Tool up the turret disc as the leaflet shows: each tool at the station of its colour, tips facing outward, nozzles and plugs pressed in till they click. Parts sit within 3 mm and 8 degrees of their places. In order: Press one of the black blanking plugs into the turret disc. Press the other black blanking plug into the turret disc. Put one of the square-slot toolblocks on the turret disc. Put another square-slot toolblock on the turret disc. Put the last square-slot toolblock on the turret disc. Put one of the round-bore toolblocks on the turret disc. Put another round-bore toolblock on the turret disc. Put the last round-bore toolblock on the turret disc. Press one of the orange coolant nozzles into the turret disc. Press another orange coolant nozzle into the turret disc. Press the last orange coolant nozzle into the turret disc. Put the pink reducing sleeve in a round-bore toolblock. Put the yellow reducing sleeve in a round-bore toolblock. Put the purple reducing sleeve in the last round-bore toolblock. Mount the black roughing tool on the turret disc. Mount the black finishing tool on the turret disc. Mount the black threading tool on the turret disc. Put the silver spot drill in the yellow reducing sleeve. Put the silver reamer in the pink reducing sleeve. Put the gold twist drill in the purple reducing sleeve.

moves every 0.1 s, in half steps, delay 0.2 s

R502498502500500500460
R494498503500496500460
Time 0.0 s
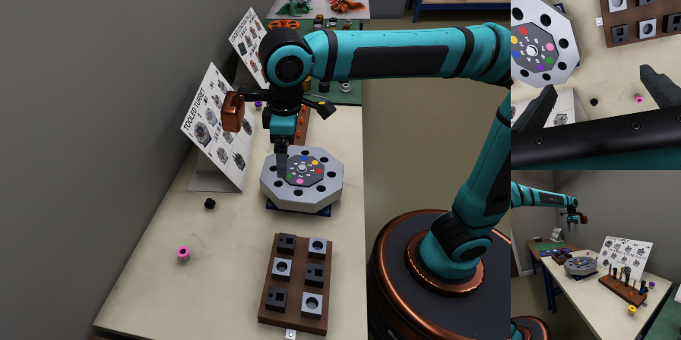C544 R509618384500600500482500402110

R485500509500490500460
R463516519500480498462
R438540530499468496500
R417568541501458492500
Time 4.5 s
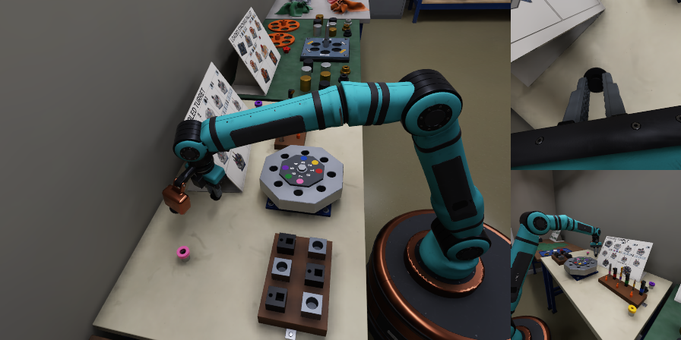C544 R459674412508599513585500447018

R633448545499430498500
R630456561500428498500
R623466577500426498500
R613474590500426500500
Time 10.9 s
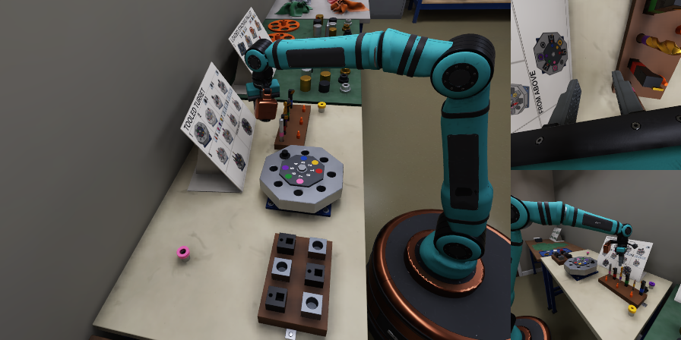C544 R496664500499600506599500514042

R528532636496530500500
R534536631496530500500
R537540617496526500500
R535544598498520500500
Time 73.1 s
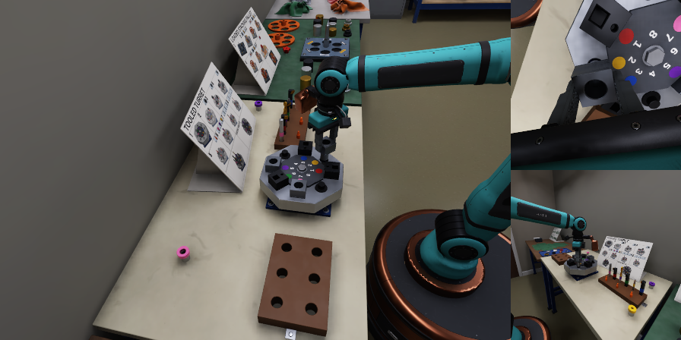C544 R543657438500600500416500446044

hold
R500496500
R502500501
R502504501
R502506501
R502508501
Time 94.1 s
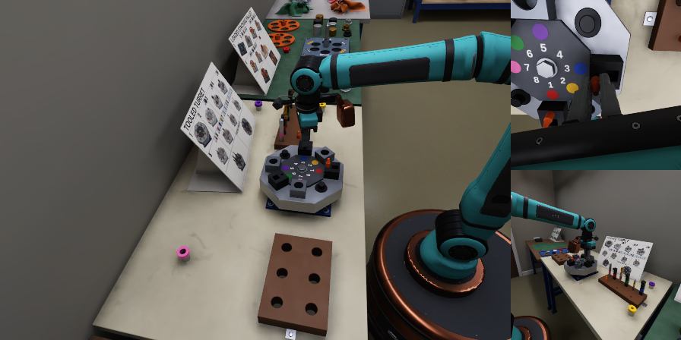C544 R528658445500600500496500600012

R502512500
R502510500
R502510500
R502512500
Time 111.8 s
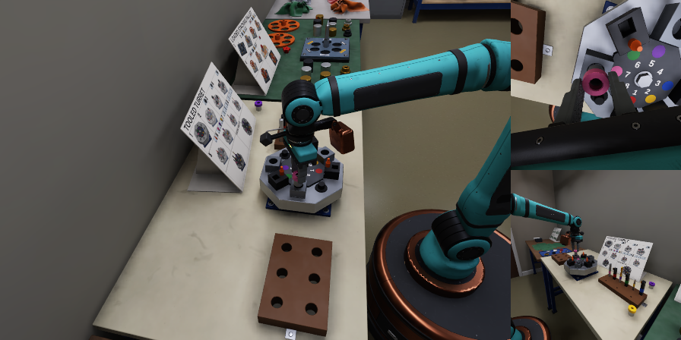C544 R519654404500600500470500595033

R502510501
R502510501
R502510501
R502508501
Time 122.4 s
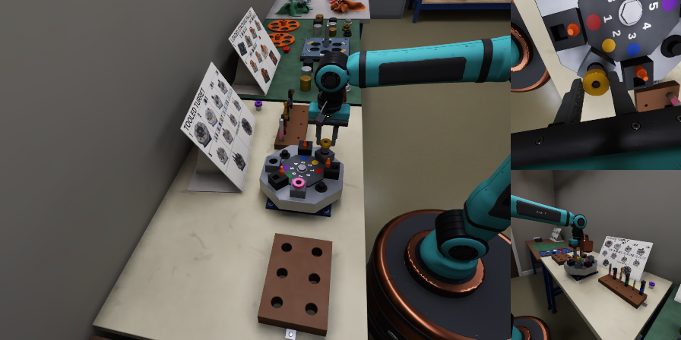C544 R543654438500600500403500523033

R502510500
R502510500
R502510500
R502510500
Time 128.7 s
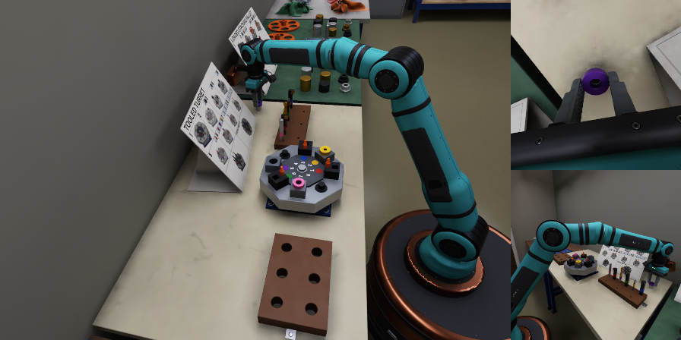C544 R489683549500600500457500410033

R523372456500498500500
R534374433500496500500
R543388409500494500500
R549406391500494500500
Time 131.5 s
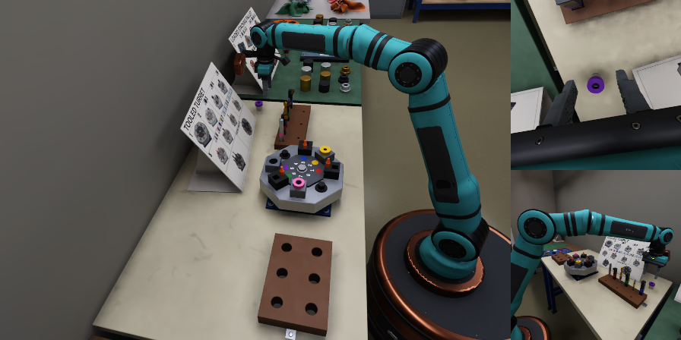C544 R498668545500600500479500402052

R475540507
R490522502
R498508500500500502500
hold
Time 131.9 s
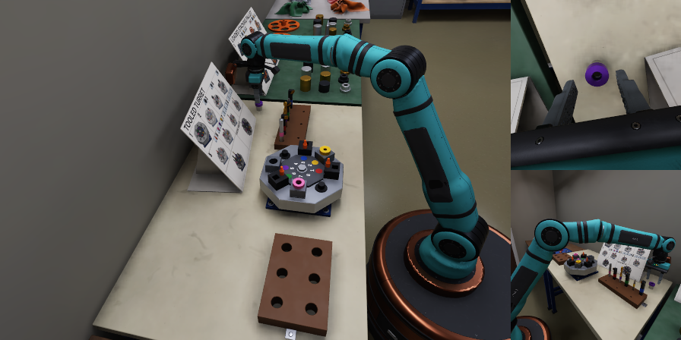C544 R490678549501600501481501402052

hold
hold
R501510496
R501524494
R501530494
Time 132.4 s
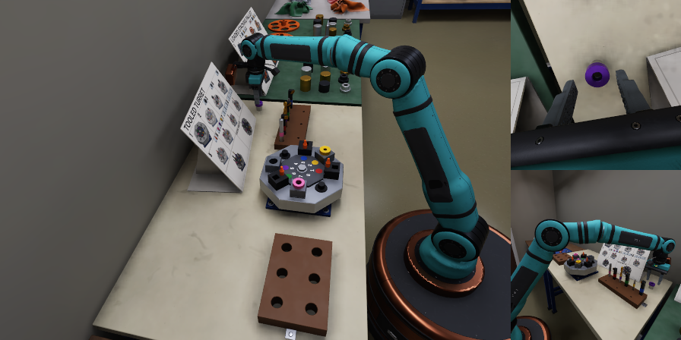C544 R490679550500600501481501402052

R501522496500500500470
R502510498
hold
hold
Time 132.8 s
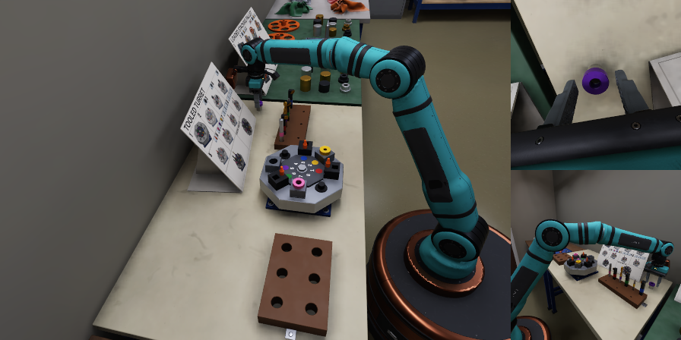C544 R490684549500600501481501402033

R502498500
R502484500
R502462498
R503422495
R504386491
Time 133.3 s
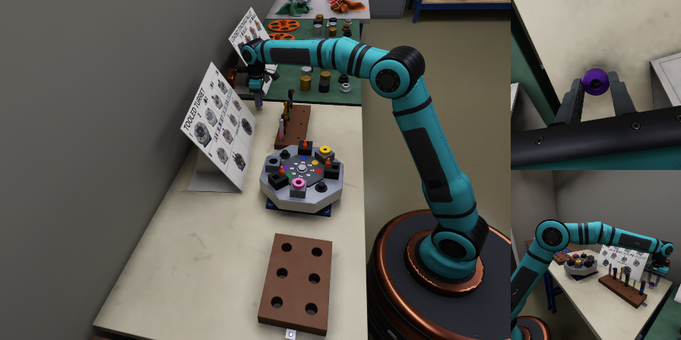C544 R490683549500600501481501402033

R511362482
R516354468
R526358446
R537368428
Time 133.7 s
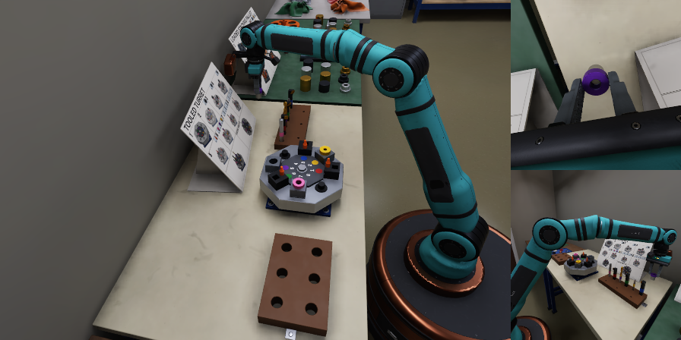C544 R491661547500600501481501402033

R545386406
R549402391
R547422375500502500500
R547438365
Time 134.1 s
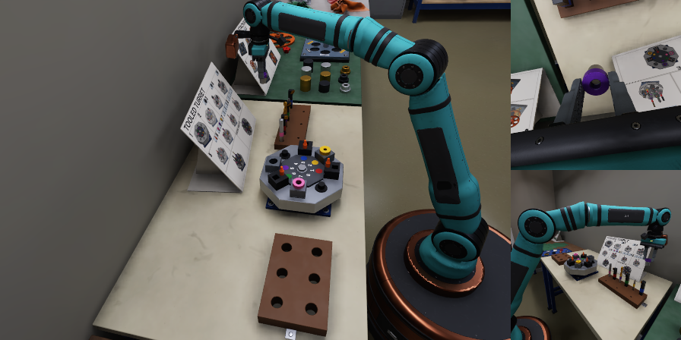C544 R497642534500600501481501402033

R544456357
R540468353
R532482351498502500500
R525490348
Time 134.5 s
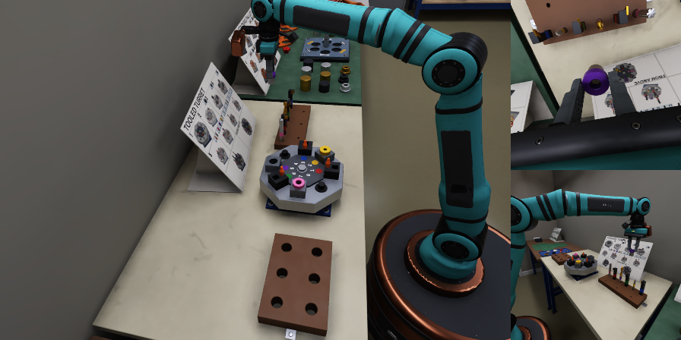C544 R505632508500600501481501402033

R518500345
R511508345
R503518346500502500500
R497524347
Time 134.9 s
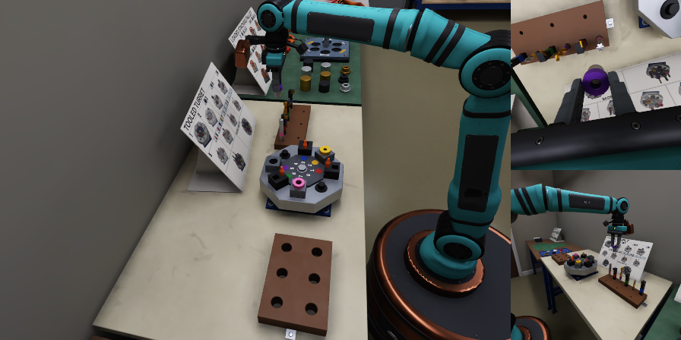C544 R509632484500600501480501402033

R489532349
R483538352
R477548358498502500500
R475556366
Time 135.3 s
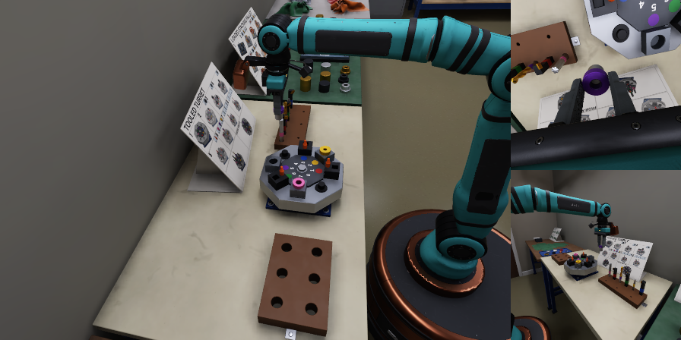C544 R508637458500600502479502402033

R475562387
R478564413
R487554450
R493542477
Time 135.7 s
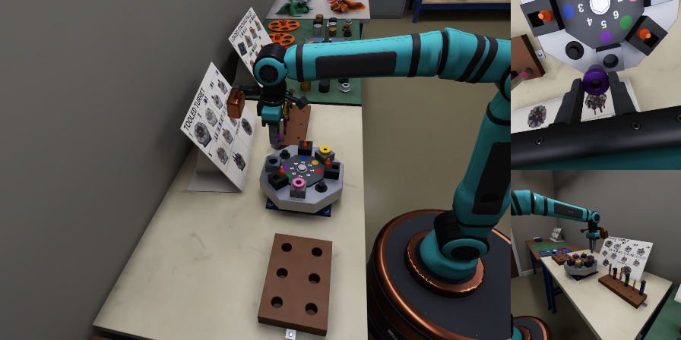C544 R504647435500600501478501402033

R499522494
hold
hold
hold
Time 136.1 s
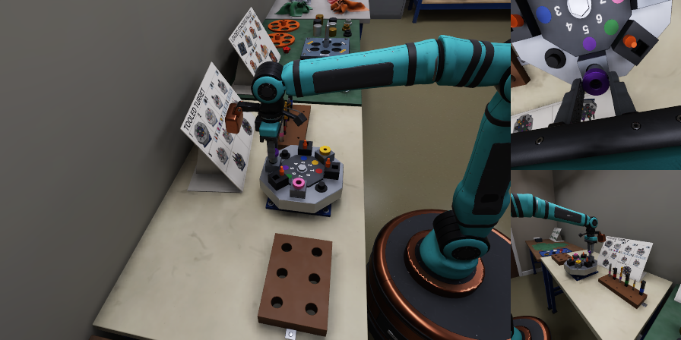C544 R502654431500600501478501402033

hold
hold
R500498502
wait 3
R502498500
R502502502
R502506502
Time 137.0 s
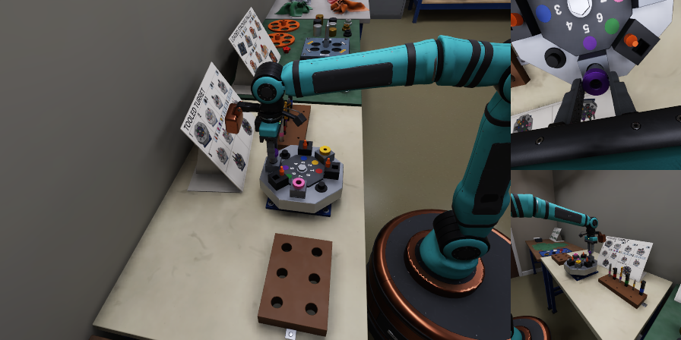C544 R502654431500600501478501402033

R502508502
R502510500
R502510500
R502510500
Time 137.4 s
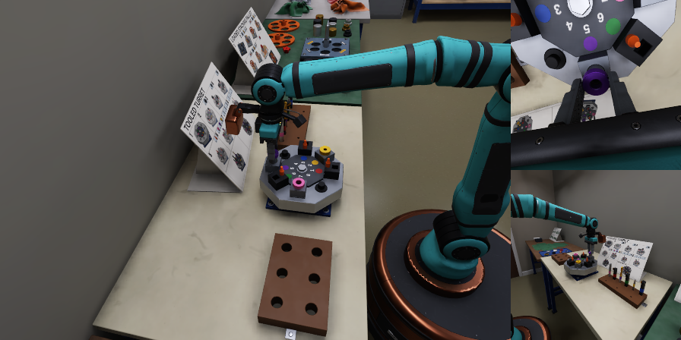C544 R502656431500600501478501402033

R502510500
R502510500
R502510500
R502510500
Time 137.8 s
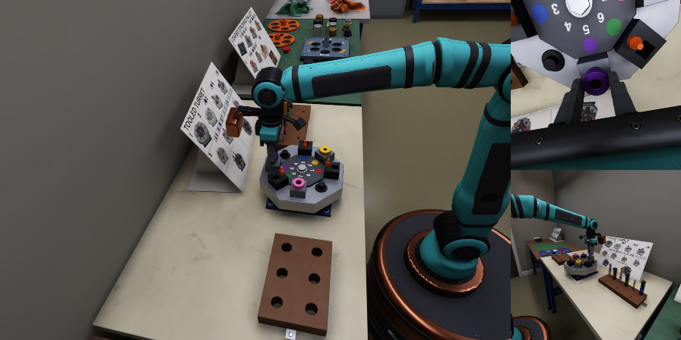C544 R502658431500600501478501402033

R502510500
R502510500
hold
hold
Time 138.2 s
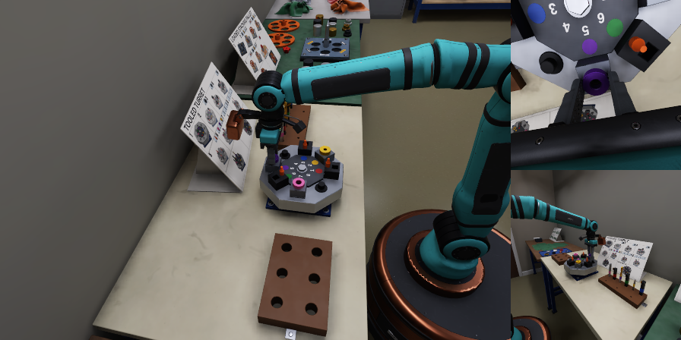C544 R502661431500600501478501402033

hold
R502498500500500500514
R502498500500500500512
hold
hold
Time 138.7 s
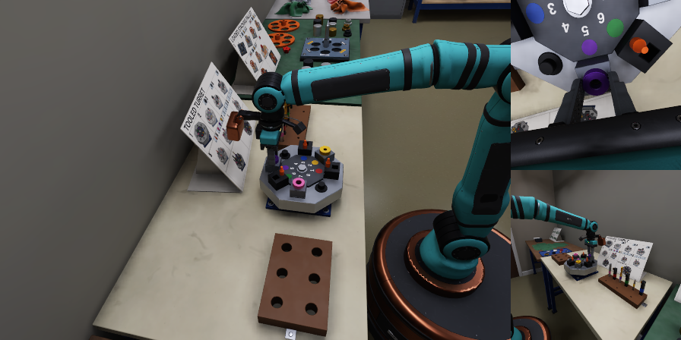C544 R502661431500600501478501402037

R502496500
R502486500
R503474505500500500484
R509464529
R513462559
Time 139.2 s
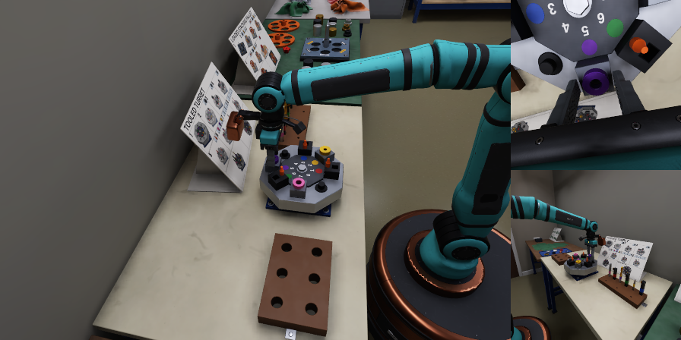C544 R502661431500600501478501402045

R520466600
R527476633
R527486639
R528492641
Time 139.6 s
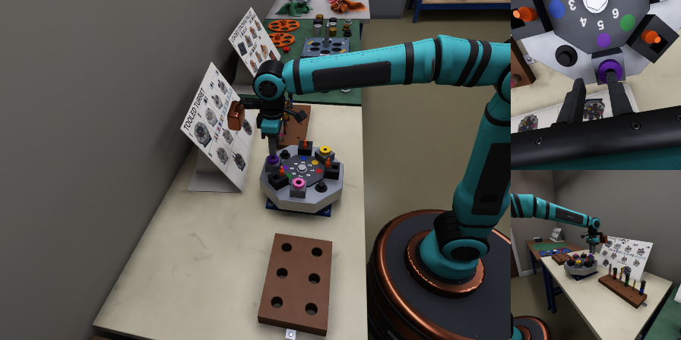C544 R504655439500600500478500402029

R528496643
R528502643
R527506639
R528514633
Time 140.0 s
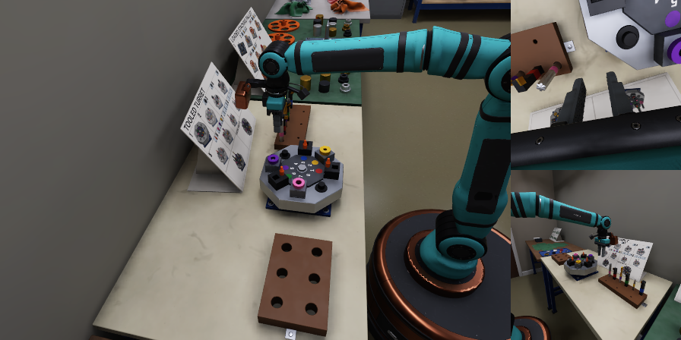C544 R508654464500600500478500402029

R524520614
R520524590
R512526555
R506524527
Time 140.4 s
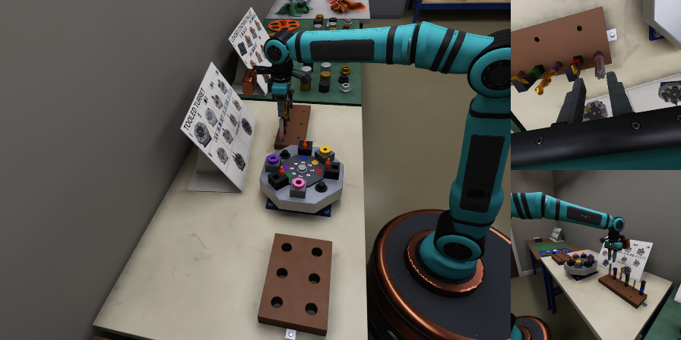C544 R513656488500600500478500402029

R501516506
hold
R502500498
hold
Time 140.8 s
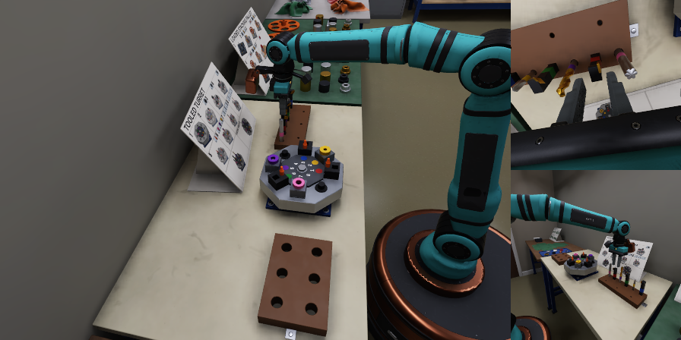C544 R514660495500600500478500402029

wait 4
R501496496
hold
hold
hold
R502516500
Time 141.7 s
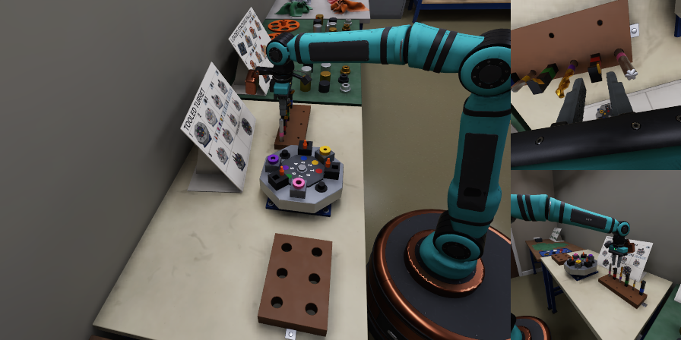C544 R514661495500600501478501402029

R500536500
R500552500
R500554498
R502540498
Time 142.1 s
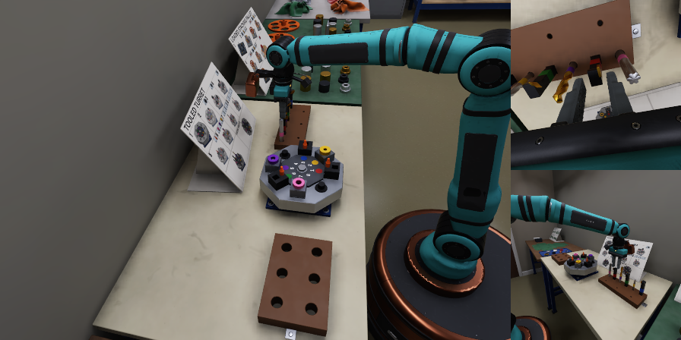C544 R514665495500600501478501402029

R503524497500500500478
hold
R502500498
hold
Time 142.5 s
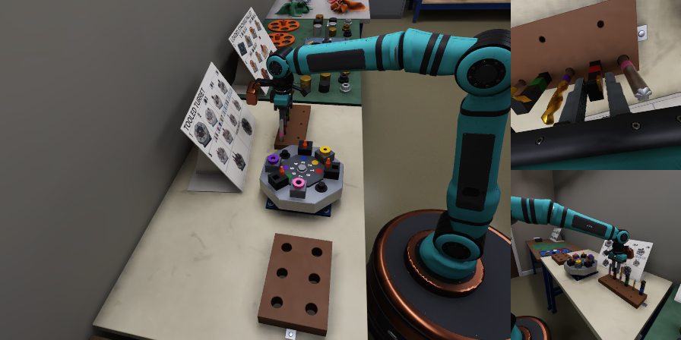C544 R514672495500600500478500402017

R502496498
R502484498
R502466498
R509446494
R519432485
